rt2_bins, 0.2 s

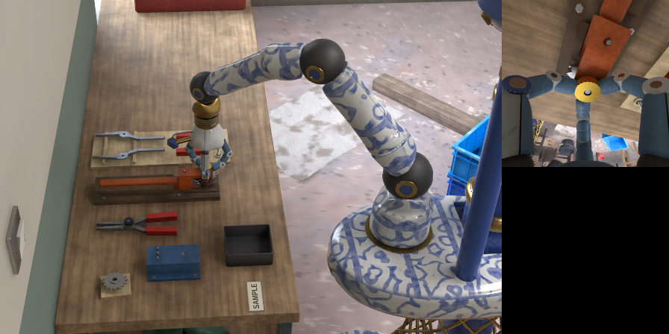R 503 -221 62, 0 0 -100, -17 -98 0, 22, tips 0 -18 130, 18 14 131, -14 5 130. Base. Camera 545 1409 1375, -7 -78 -62, -100 8 1

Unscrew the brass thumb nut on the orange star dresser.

0 128 128 128 129 128 213 243 128 128 128 129 128 128 128 129 128 128 128 128
